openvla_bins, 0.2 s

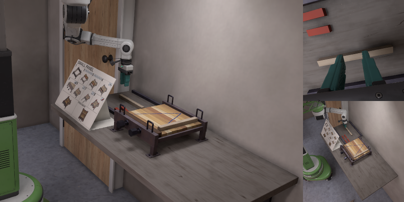R -164 -108 2251, -9 93 35, -59 -33 74, 33. Base. Camera 842, 8 -93 -35

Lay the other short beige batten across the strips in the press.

133 133 132 124 169 143 89 128 128 128
